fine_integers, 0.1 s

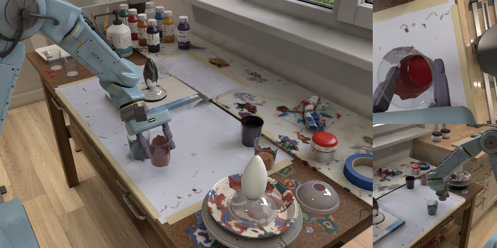R 469 -9 80, 1 -63 -78, -100 0 -1, 53. Base. Camera 166 -647 604, 45 71 -54, 84 -55 -2
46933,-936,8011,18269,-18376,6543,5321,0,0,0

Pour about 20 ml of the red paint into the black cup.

44511,-1418,5895,18138,-18241,6678,4950,-2,6,0
